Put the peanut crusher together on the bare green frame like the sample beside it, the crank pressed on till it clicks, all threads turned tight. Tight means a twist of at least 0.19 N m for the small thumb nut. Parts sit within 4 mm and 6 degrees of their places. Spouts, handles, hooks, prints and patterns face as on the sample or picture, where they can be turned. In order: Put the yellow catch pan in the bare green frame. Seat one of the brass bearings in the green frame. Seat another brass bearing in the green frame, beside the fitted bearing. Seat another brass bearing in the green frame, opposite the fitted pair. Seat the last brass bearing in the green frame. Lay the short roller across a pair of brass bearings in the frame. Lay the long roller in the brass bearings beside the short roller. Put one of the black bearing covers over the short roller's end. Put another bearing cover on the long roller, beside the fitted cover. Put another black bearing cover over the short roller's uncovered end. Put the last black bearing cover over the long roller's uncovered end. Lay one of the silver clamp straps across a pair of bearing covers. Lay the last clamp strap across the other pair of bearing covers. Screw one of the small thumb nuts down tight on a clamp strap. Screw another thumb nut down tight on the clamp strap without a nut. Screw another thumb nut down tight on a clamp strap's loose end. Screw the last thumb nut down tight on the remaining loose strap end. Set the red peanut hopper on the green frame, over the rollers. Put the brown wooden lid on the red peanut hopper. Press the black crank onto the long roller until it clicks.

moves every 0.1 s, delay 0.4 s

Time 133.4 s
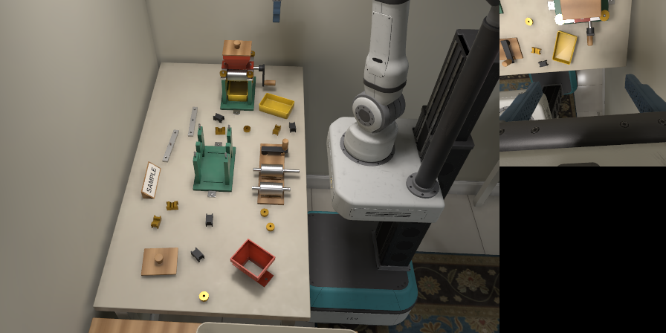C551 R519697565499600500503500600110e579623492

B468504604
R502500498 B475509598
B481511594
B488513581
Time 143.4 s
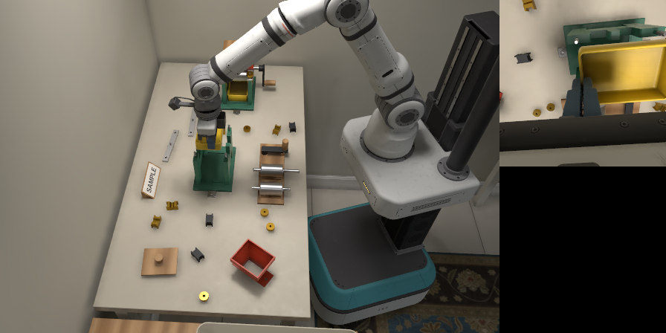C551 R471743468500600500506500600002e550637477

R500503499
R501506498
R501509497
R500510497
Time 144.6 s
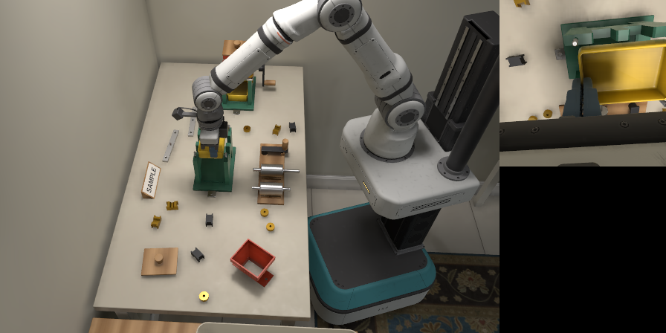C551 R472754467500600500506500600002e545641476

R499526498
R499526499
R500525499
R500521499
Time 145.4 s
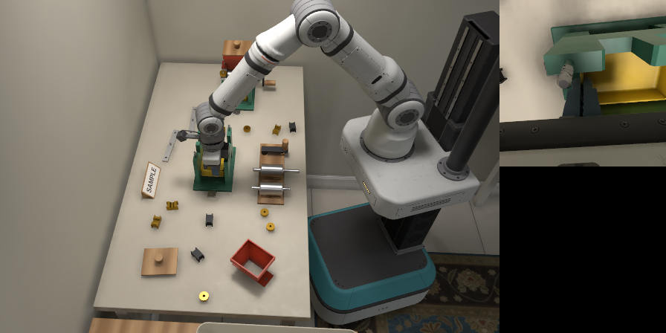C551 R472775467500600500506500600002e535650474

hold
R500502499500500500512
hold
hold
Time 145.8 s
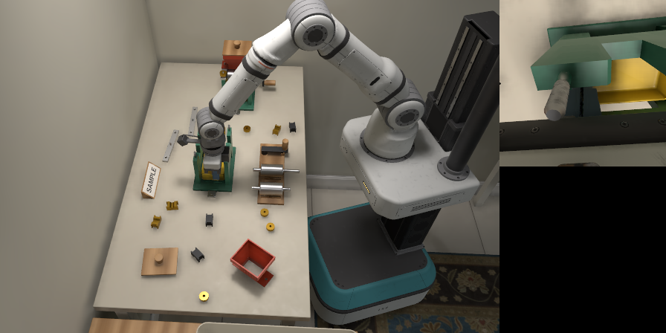C551 R472778467500600500506500600002e533651474

hold
R499501499
R499495498
R499486498500500500524
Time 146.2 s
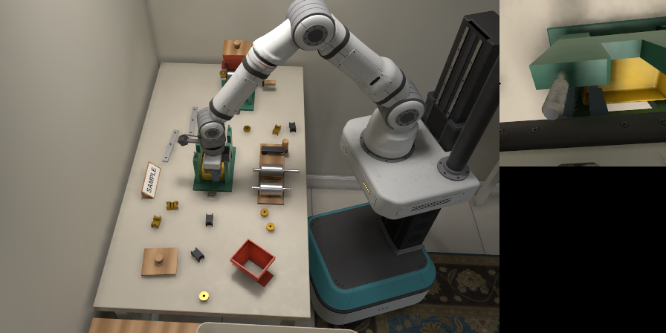C551 R472778467500600500506500600014e533651474

R500476499
R500468499
R497458497501499500500
R493451494501498500500
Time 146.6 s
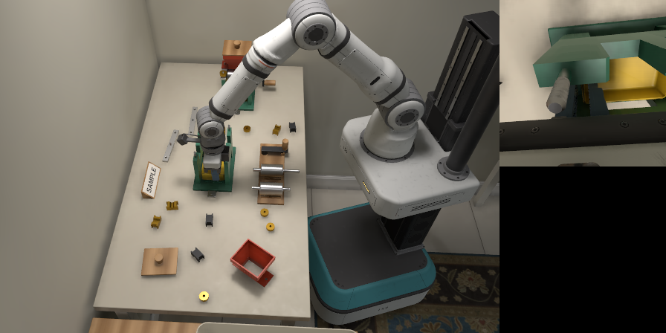C551 R472775467500600500506500600016e535649474

R485451488500497499500
R476458482500496499500
R465478474500496500500
R457500468500497500500
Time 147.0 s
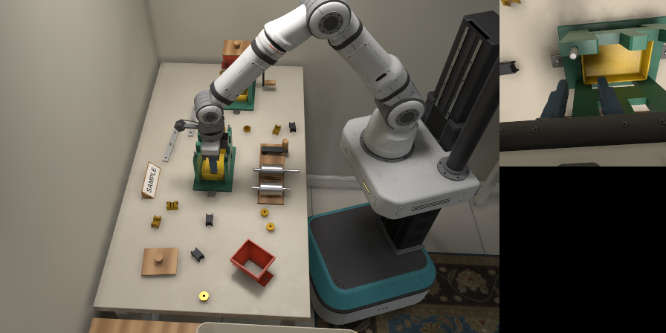C551 R471757466499600500504500600038e544642475

R454524466500497499500
R457540468500497500500
R465549474500496500500
R473551481500496501500
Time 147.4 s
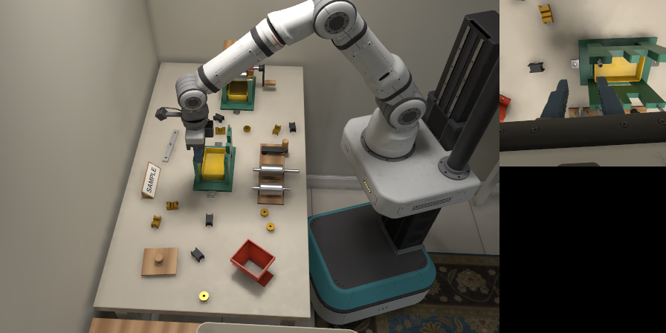C551 R456746455500600500498500600038e539647471

R482546488
R490538493500498501500
R496526496
R498516498
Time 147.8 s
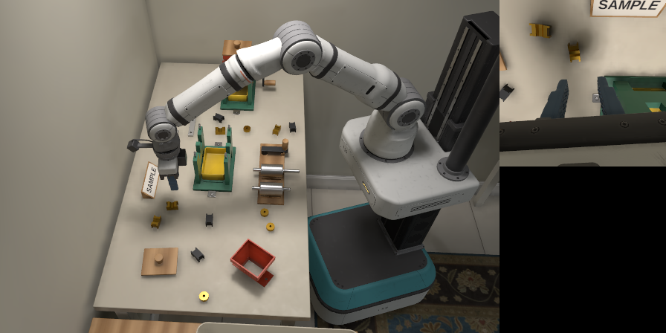C551 R442763446501600500494500600038e523665464

R499508499
R499504499
hold
R500502499
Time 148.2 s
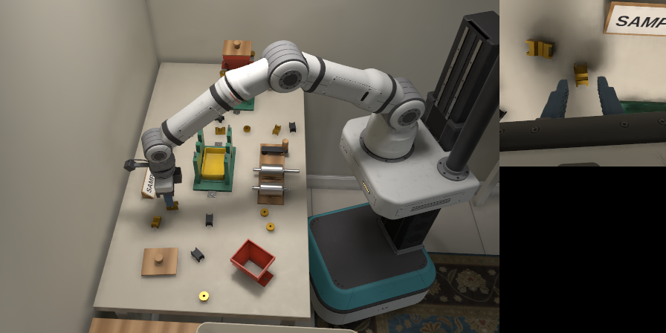C551 R440775444500600500492500600038e519673462

hold
hold
hold
hold
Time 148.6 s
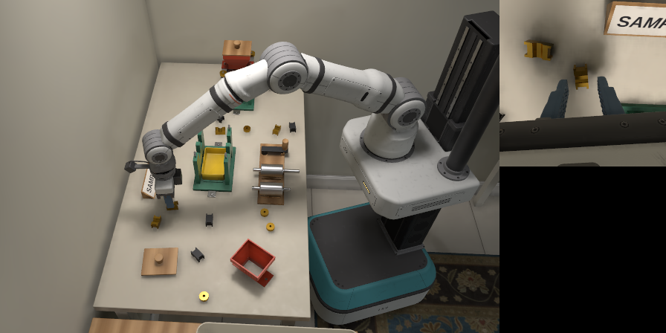C551 R440775444500600500492500600038e519673462

R499502498
R499503498
R499503498
hold
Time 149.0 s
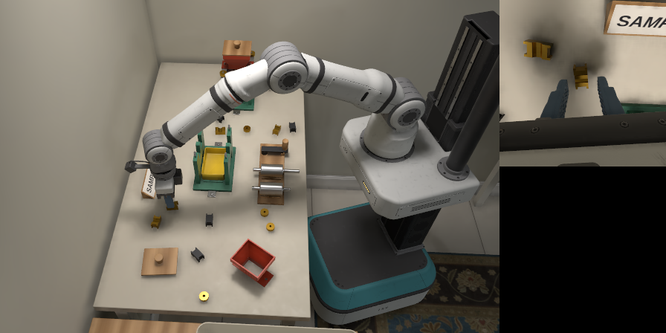C551 R440775444500600500492500600038e519673462

hold
R500506498
R500511498
R500515498500500499500
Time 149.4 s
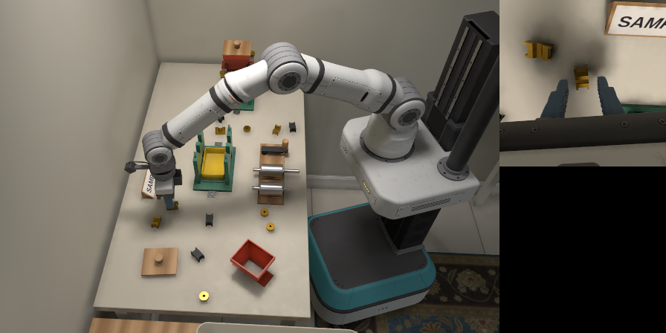C551 R440775444500600500492500600038e519673462

R500516499
R500515499
R500512499
R499507499
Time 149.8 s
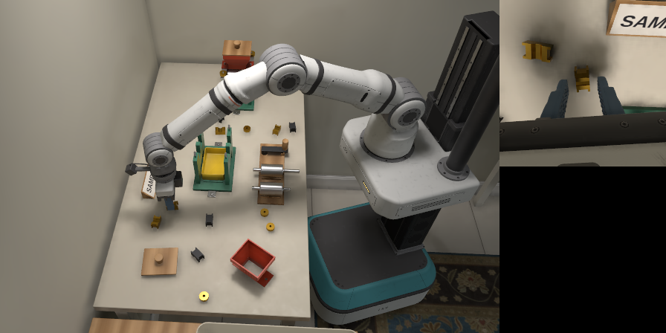C551 R440779444500600500492500600038e518675462

R499504499
hold
R500502499500500500475
hold
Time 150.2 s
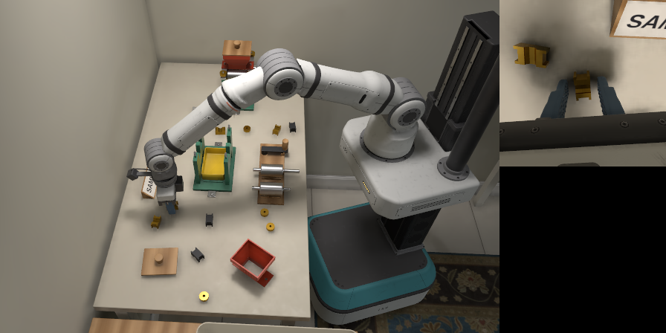C551 R440783444500600500492500600038e516678462

hold
hold
hold
hold
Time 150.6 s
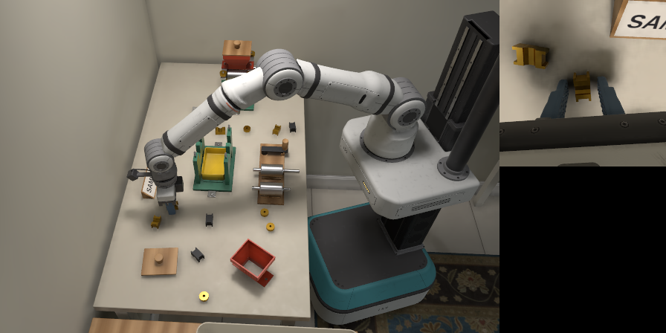C551 R440783444500600500492500600038e516678462

hold
hold
hold
hold
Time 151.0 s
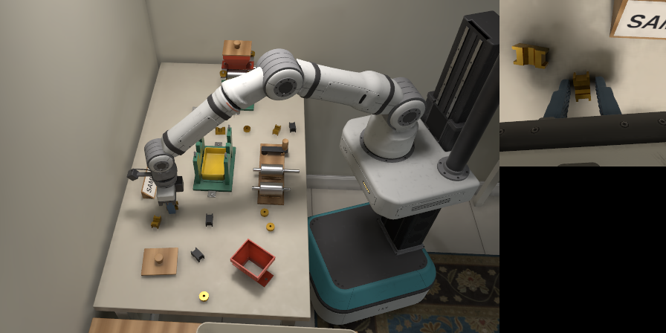C551 R440783444500600500492500600023e516678462

R499502498500500500492
hold
hold
R500502499
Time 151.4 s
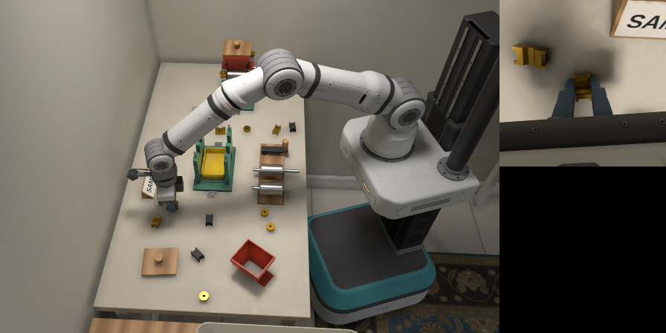C551 R440783444500600500492500600019e516678462

hold
hold
hold
R499495499500498500500
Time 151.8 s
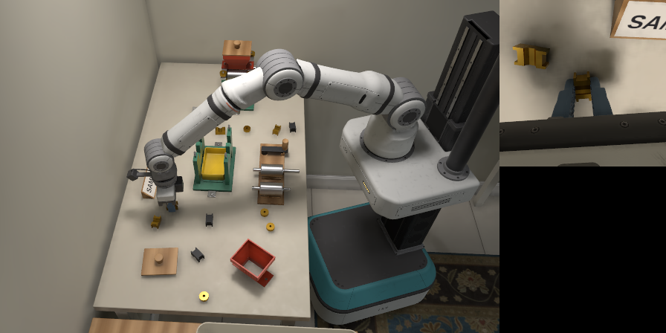C551 R440783444500600500492500600019e516678462

R499486499500494500500
R501471500500488500500
R503460502500482500500
R506449507500476500500
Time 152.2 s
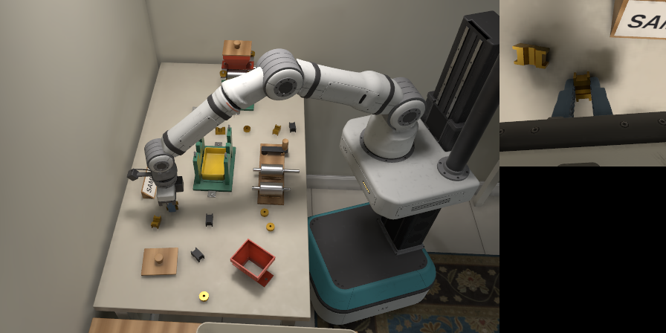C551 R440782444500600500491500600019e517677462

R511444512500472499500
R519445519500470499500
R527452526500470500500
R534463534500470500500
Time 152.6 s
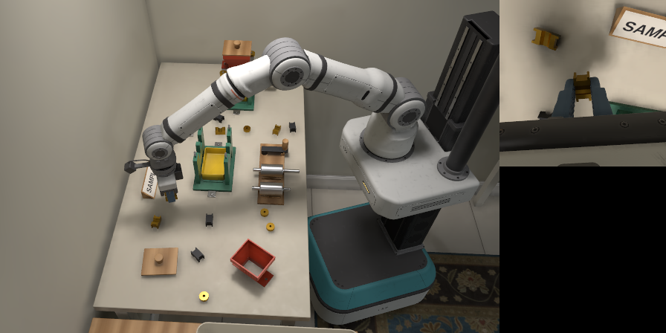C551 R441766445500600500466500594019e522667464

R539475539500470499500
R542488543500470499500
R544499544500471499500
R543509542500472500500
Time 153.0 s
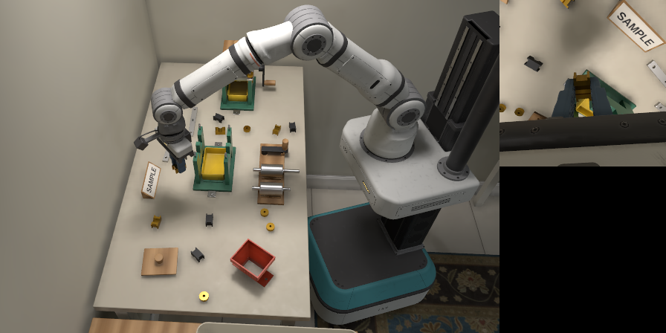C551 R453744457500600500429500570019e536649471

R539516538500473500500
R530519529501478499500
R519519519501483499500
R509516508501489500500
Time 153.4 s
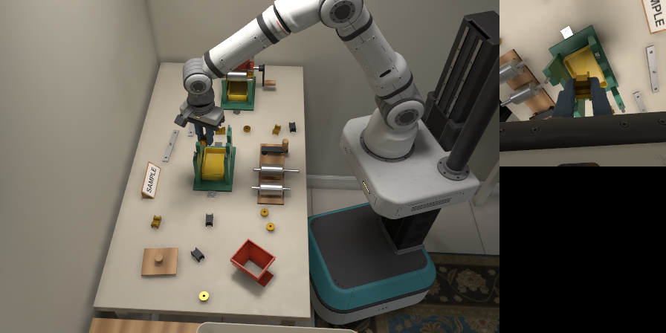C551 R471742475500600499406500534019e551637480

R504511503500494500500
R501506501
R500504500
hold
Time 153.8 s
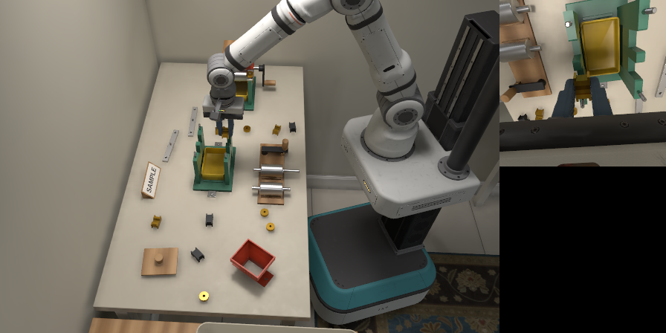C551 R481749485500600500400500508019e554635484

hold
hold
hold
R500504498
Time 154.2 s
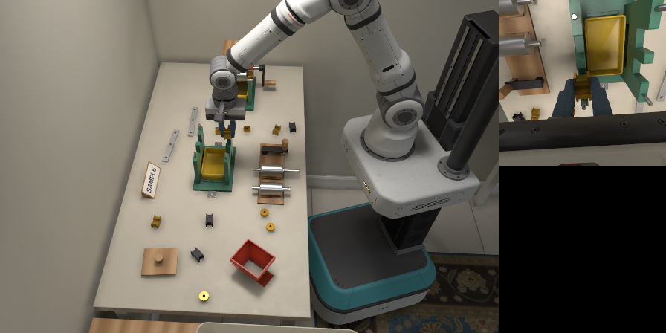C551 R482751486500600499400500506019e553635484

R501508498
R501511498
R500513499
R499514499
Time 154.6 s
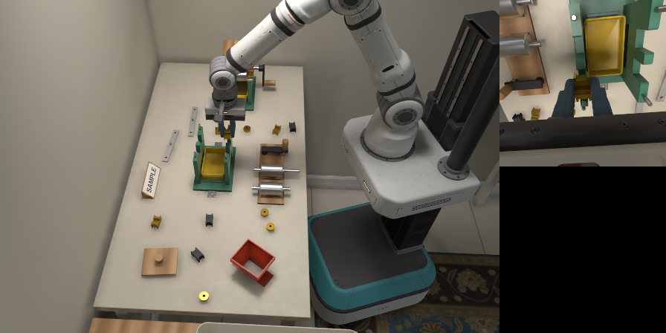C551 R482751486500600499400500506019e553635484

R499515499
R500515499
R500513499
R500511499
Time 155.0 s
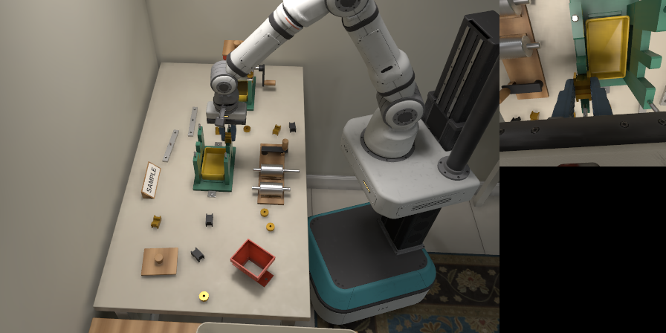C551 R482756485500600499400500506019e551637484

R500508499
R500505499
hold
hold
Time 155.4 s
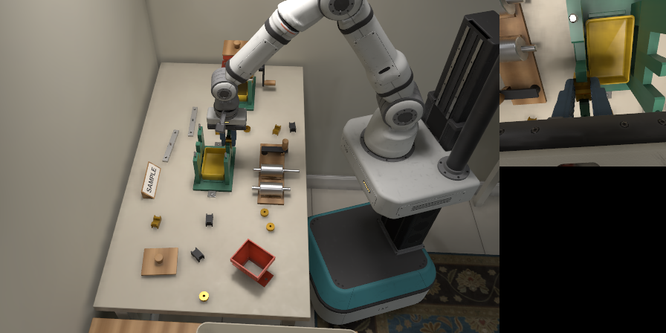C551 R482761485500600499400500506019e548638484

R500501499501499499511
hold
R500501499500500500500
hold
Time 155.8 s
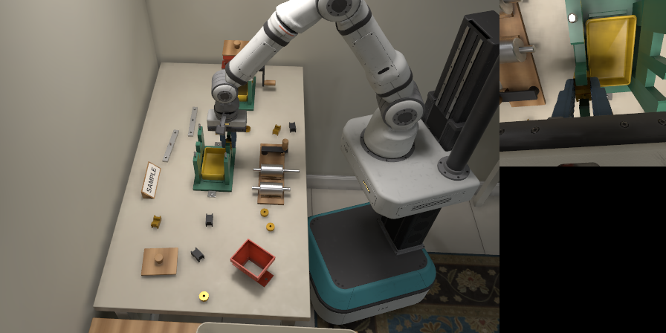C551 R482762485500600499400500506019e547639484

R499501499
R499495498
R499487498500500500508
R499477499
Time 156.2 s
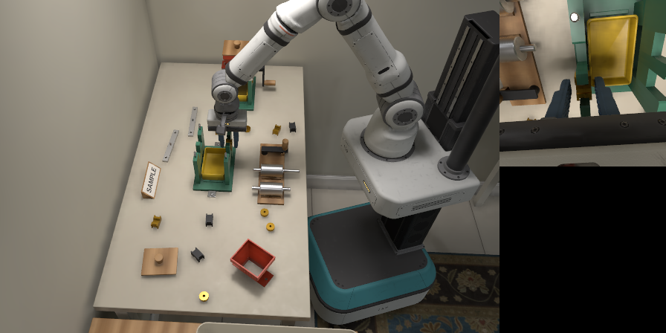C551 R482762486500600500400500505030e547639484

R501471500500501500500
R506469506500503500500
R514473513500504500500
R526486525500506499500
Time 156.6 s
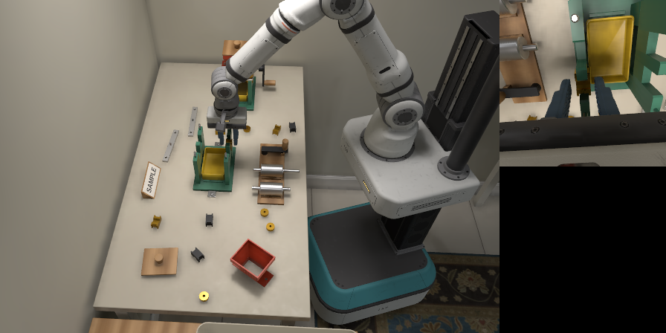C551 R482756486500600500400500505032e551637484

R537500534501507499500
R541513538501507500500
R541521539500507500500
R540529538500508499500
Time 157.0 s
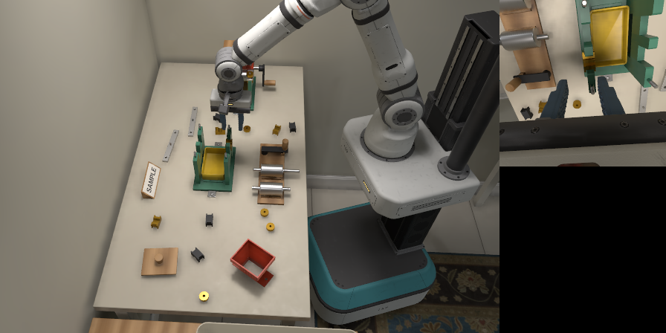C551 R491745494500600499401500513038e562631486

R538534535501508499500
R534538531501508500500
R529540527501507500500
R520536518501505499500
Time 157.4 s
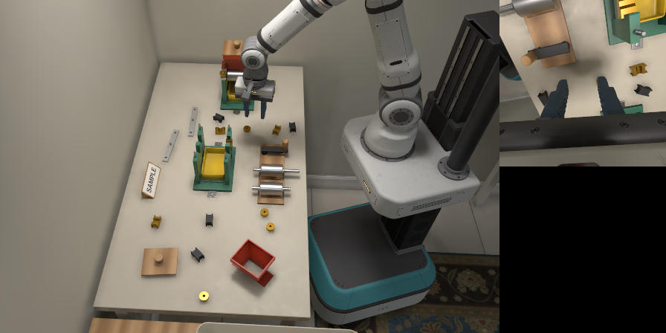C551 R506753509500600499403500522038e569628492

R511530509501504499500
R504520503
R502512501500501500500
R500506500500501500500
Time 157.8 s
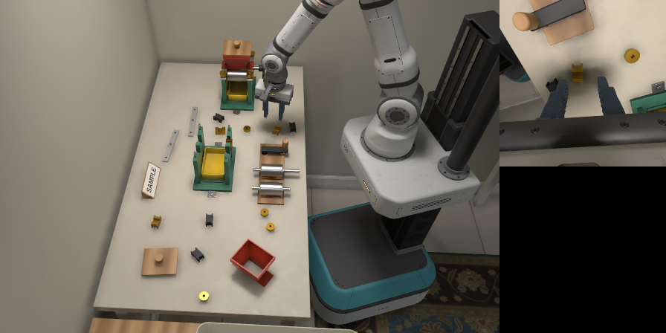C551 R519768521500600499405500532038e564631500

R499504499
hold
hold
hold
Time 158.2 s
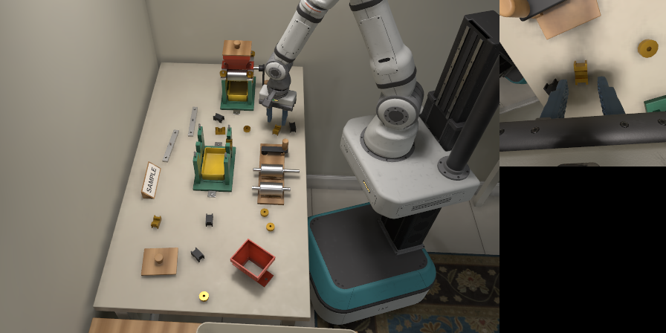C551 R521774522500600499406501535038e560634503

hold
hold
R499501498
hold
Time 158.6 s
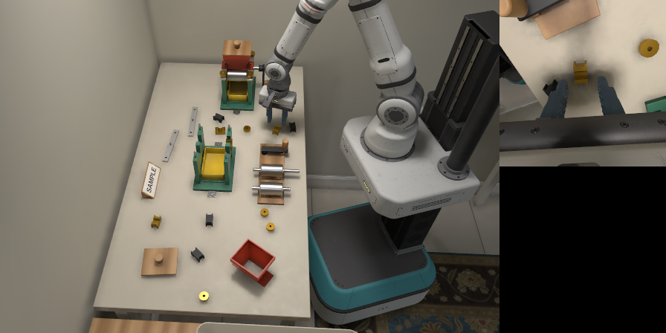C551 R520774522500600499406501535038e559634503

hold
hold
R500506497
R501511495501501500500
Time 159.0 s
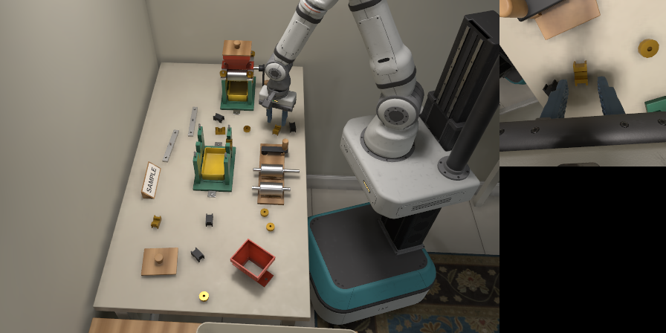C551 R520774522500600499406501535038e559634503

R501516496
R500518497501501500500
R500516498
R500512498
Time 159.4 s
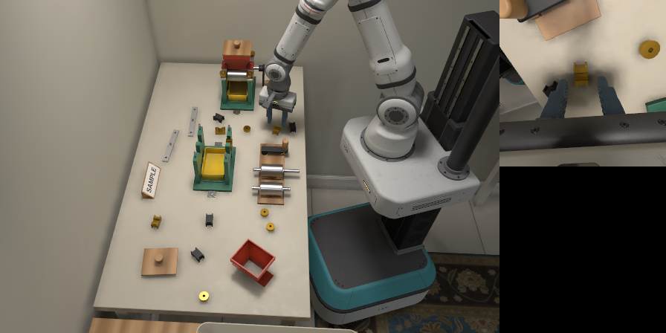C551 R521776521500600500406500535038e558635503

R499507499
hold
hold
R500501498500501500475
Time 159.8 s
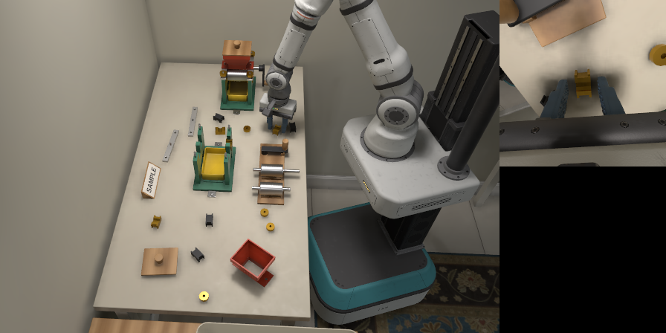C551 R521782521500600500407500536038e552638505

hold
hold
hold
hold
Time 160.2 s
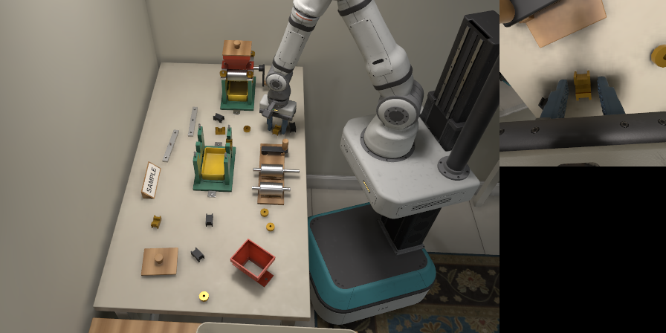C551 R521783521500600500407500536036e552638505

hold
R499501499500500500492
hold
hold
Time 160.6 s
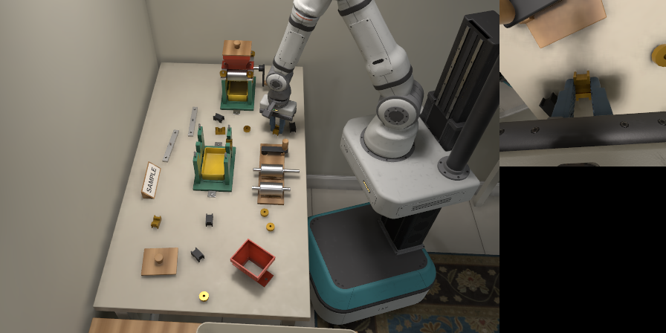C551 R521783521500600500407500537019e552638506

hold
hold
hold
R499494498501499500500
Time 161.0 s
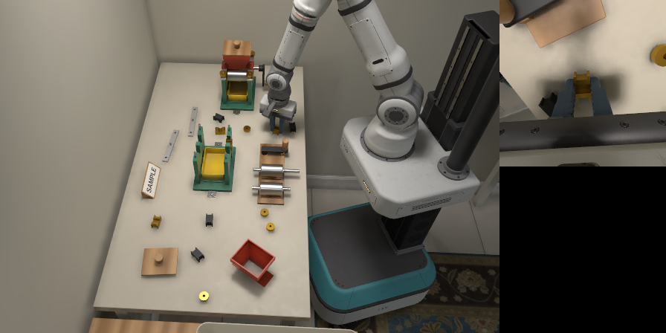C551 R521783521500600500407500537019e552638506

R498486497501498500500
R493474491500497499500
R486464483500495499500
R477460473500493500500
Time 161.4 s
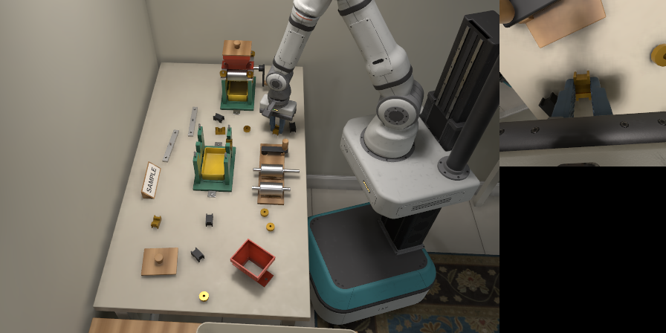C551 R521781521500600501407500536019e553638505

R470462464500492500500
R464467459499492500500
R462471456499493500500
R461476455499493500500
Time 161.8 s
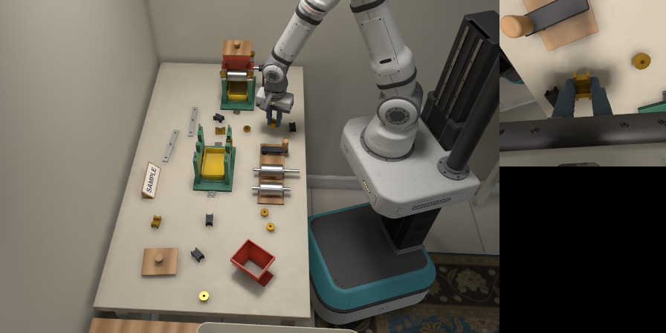C551 R516768515500600501404500530019e563631497

R461480454500492500500
R460485454500492500500
R462490455499493500500
R469496463499495500500
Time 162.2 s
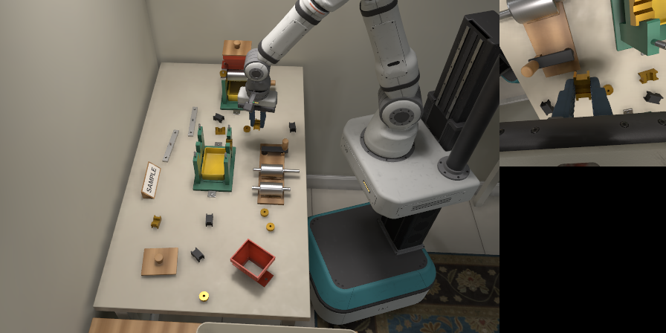C551 R500754497500600500402500519019e564630488

R477502472500496500500
R486506483500497500500
R492507492
R497505497
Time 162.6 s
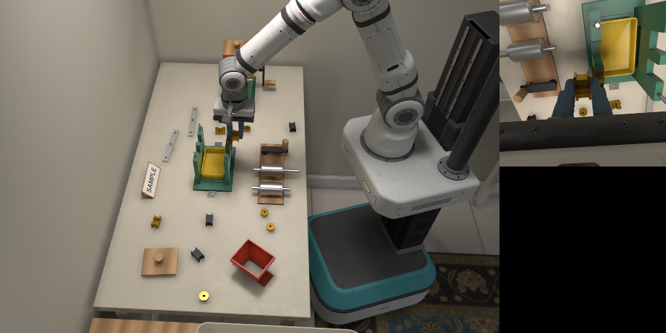C551 R485748479500600500400500508019e557633481

R500503499
hold
hold
hold
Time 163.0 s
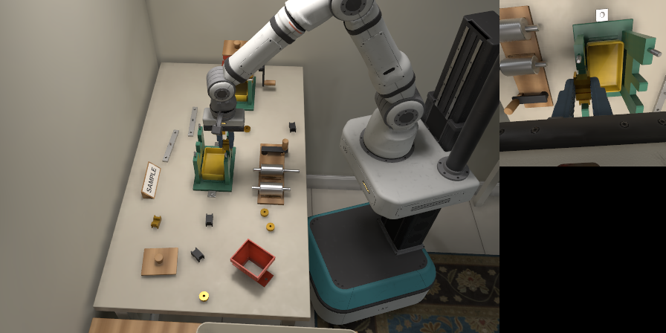C551 R481750475501600500400501506019e553635479

hold
hold
R498502498
R498502498
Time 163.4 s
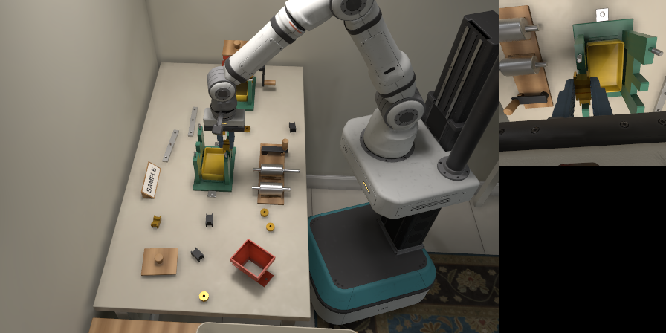C551 R481750475500600500400500506019e553635479

R498502498
hold
R499502499
hold
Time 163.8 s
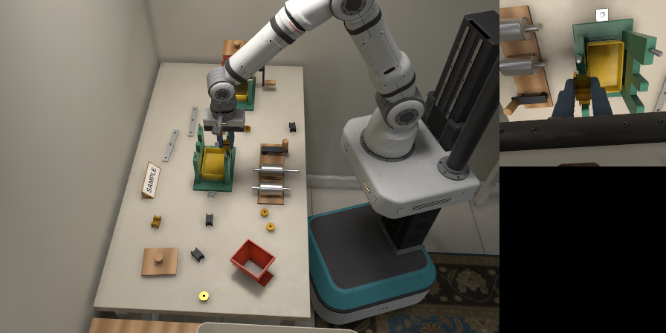C551 R481751475500600500400500506019e553636479

hold
R501504498
R502507498
R501511498
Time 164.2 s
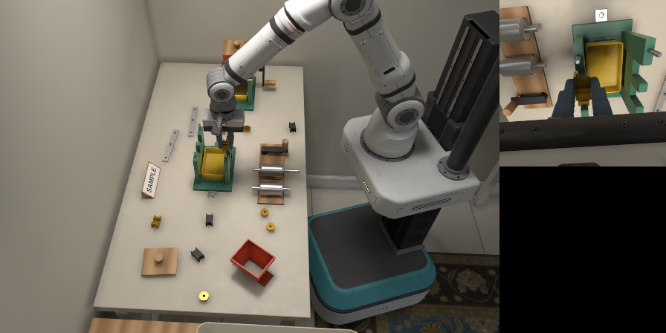C551 R481751475500600500400500506019e552636479

R500513498
R500515499
R500515499
R499514499
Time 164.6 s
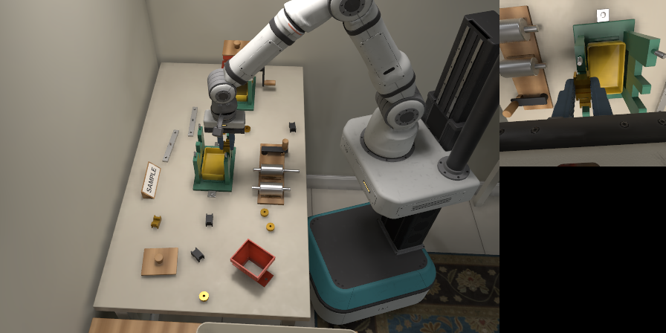C551 R481754474500600500400500506019e551636479

R499513498
R500511498
R500508499
R500505499
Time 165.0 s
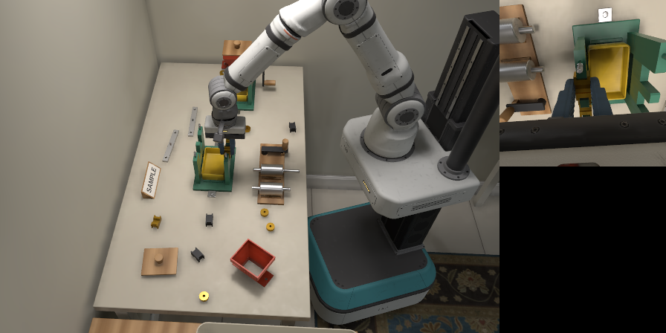C551 R481759475500600500400500506019e548638479

hold
hold
R499501499 B500500500
hold
